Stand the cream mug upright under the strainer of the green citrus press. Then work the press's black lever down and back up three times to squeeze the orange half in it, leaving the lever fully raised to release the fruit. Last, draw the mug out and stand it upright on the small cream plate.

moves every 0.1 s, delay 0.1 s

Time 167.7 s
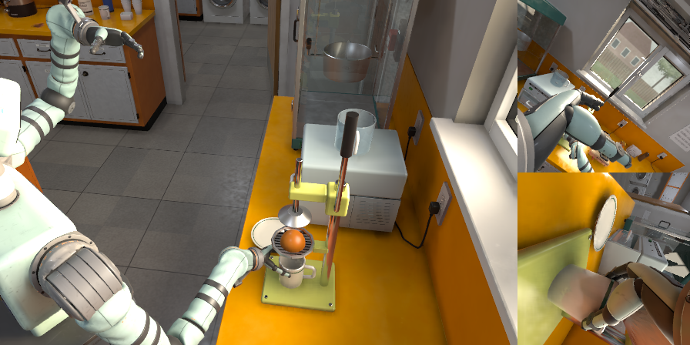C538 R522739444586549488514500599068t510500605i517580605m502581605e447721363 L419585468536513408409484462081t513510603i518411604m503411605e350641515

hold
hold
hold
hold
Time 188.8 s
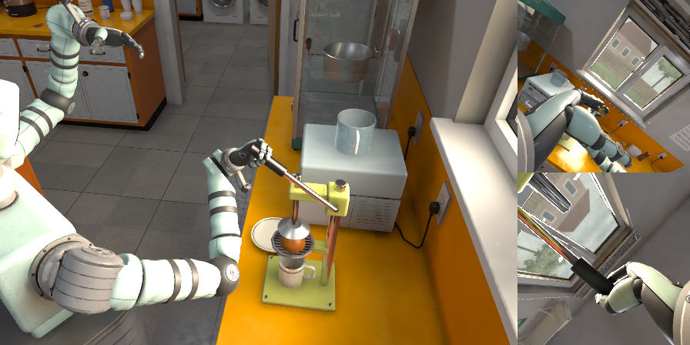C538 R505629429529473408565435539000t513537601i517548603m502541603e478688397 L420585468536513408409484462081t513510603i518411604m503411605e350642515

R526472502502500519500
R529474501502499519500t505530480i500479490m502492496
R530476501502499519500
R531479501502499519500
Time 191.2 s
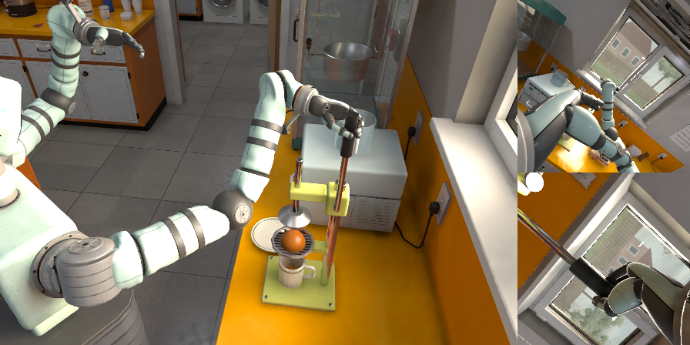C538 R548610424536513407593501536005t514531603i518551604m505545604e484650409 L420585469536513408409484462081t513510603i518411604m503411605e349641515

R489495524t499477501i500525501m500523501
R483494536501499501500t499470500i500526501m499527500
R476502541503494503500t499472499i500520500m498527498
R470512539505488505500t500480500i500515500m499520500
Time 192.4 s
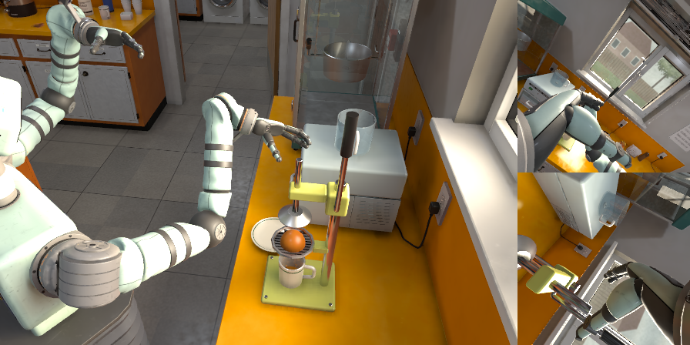C538 R518647453565538434569505572081t513489603i518589604m503590605e466680416 L419585469536513407409484462081t513510603i518411604m503411605e349641515

R480550499504491504500e492539478
R482550498504491504500e495536474
R484550497504491504500e502530468
R485550496504491504500e508525463
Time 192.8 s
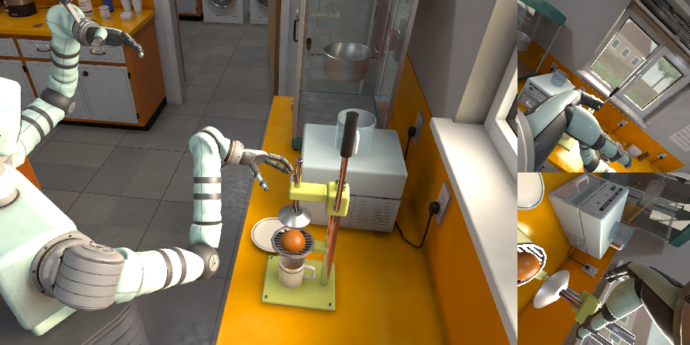C538 R510670453572545447558504582081t513490603i518589604m503590605e464696404 L419585469536513407409484462081t513510603i518411604m503411605e349641515

R487552496503491504500e501525464
R489553496503491503500e490528466
R489552496503491503500e488526466
R490552495503492503500e490522465
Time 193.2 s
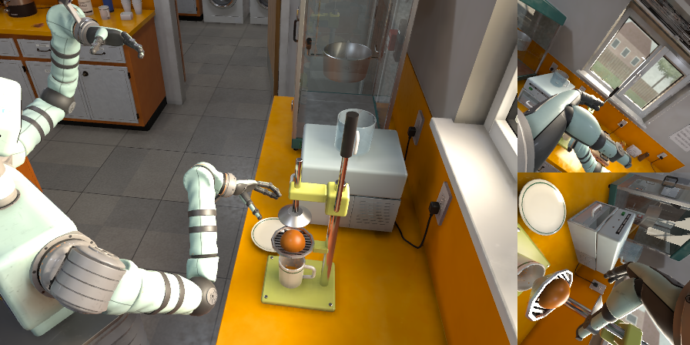C538 R505694453576550460545503589081t513490603i518589604m503590605e462708388 L419585469536513408409484462081t513510603i518411604m503411605e349641515

R494552494503492503500e491519464
R498551494503492503500e491515465
R503547493502492502500e494511468
R507540492502493502500e497507473
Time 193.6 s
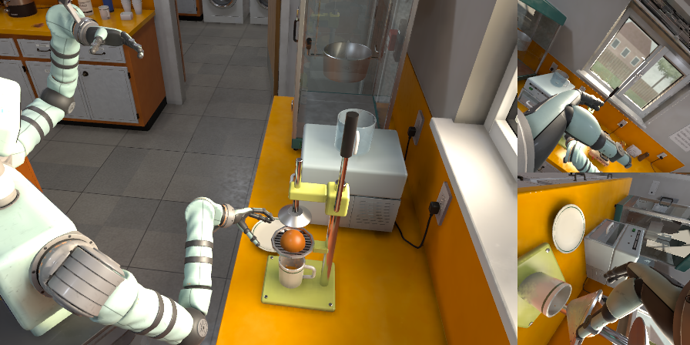C538 R504717451579554471534501594081t513490603i518589604m503590605e458715373 L419585469536513408409484462081t513510603i518411604m503411605e349641515

R509527494e499503482
R508513496501498500500
R504504497
R501500498
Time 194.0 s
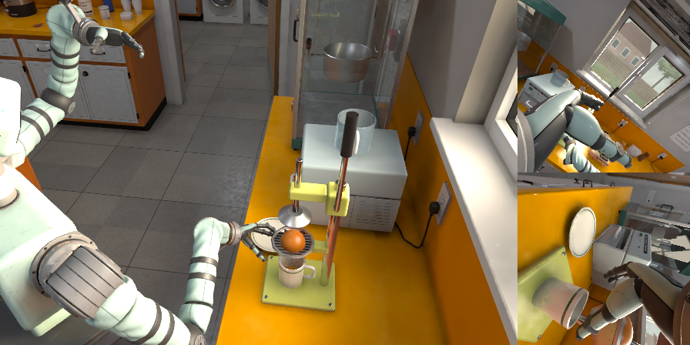C538 R507725449579556475530500595081t513490603i518589604m503590605e458716367 L420585469536513408409484462081t513510603i518411604m503411605e349641515

hold
hold
hold
hold
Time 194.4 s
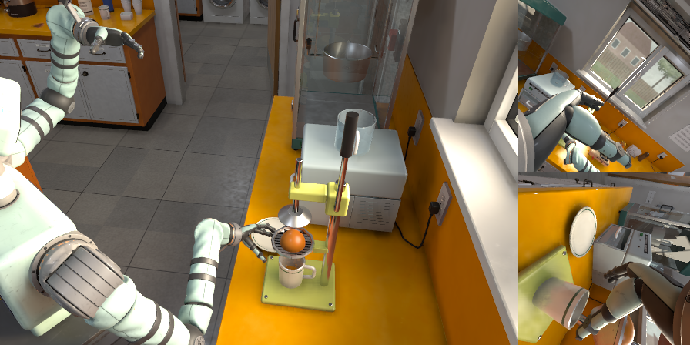C538 R507725449579556475530500595081t513490603i518589604m503590605e458716367 L419585469536513408409484462081t513510603i518411604m503411605e349641515

R500498499
hold
R500499499
hold
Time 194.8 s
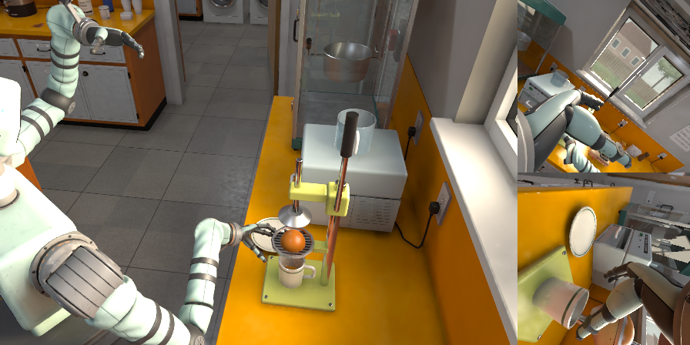C538 R507725449579555475530500595081t513490603i518589604m503590605e458716367 L419585469536513408409484462081t513510603i518411604m503411605e349641515

hold
R500498499
R502501498
R506506497500500501500
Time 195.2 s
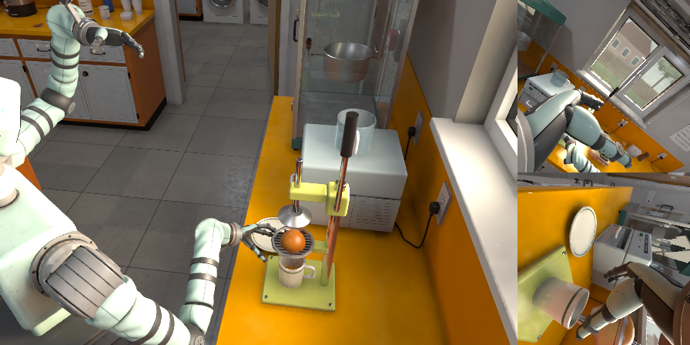C538 R508725449579556475530500595081t513490603i518589604m503590605e458716367 L419585469536513408409484462081t513510603i518411604m503411605e349641515

R513512495
R520518493
R522520492
R520517492
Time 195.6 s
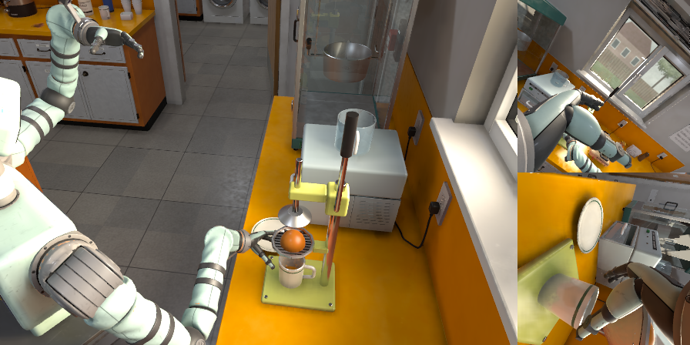C538 R516733447579556475531500595081t513490603i518589604m503590605e459715364 L419585469536513408409484462081t513510603i518411604m503411605e349641515

R517513493e499501497
R513509494e496503500
R507505496e496502501
R502501498e498501501
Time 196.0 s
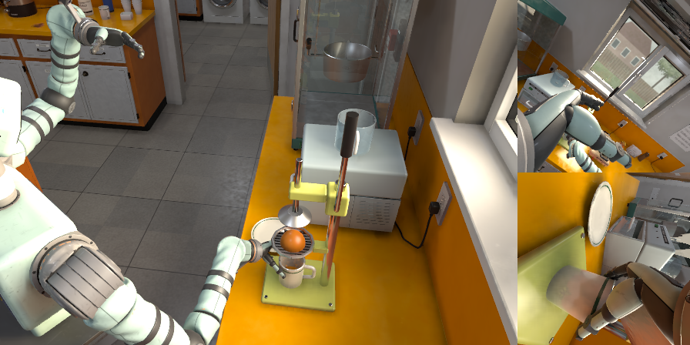C538 R522738444579556475531500595081t513490603i518589604m503590605e458716364 L420585469536513408409484462081t513510603i518411604m503411605e349641515

hold
hold
hold
R500499500t500505501i500490501m500493500
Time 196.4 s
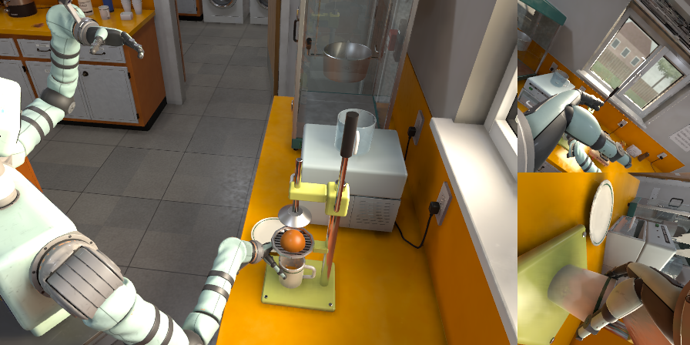C538 R522738444579556475530500595081t513490603i518589604m503590605e458716364 L419585469536513408409484462081t513510603i518411604m503411605e349641515

R501499499t500511501i500485501m500488500
Ri500490501m500487501
R500499499t500506500i500501500m500494500
R500499499t500509502i500494501
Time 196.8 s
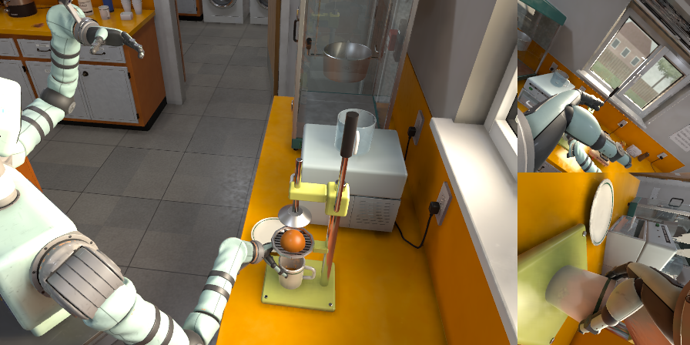C538 R522738444579556475530500595072t513496604i518580605m503581605e458716364 L420585469536513408409484462081t513510603i518411604m503411605e349641515

R500499499t500525501i499481500m500492500
R500495499t501542496i499469497m500485499
R499491502500499500500t502547493i499468496m500483499
R494490512500497500500i499468496
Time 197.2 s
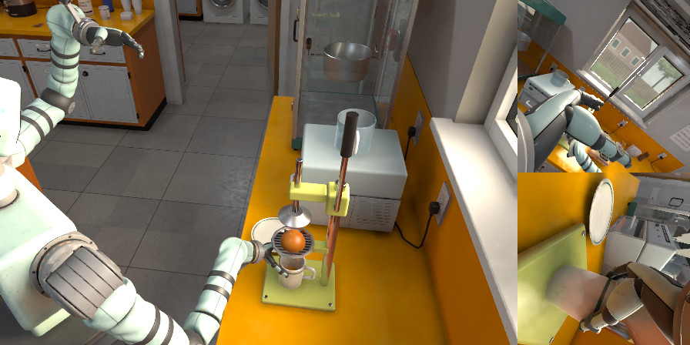C538 R522737445579556475530500595069t513498605i518578605m503580605e458716364 L420585469536513408409484462081t513510603i518411604m503411605e349641515

R488492523500495500500
R485494533500492499500
R485495540500490499500m501483498e504494524
R486497542500488500500e507492525
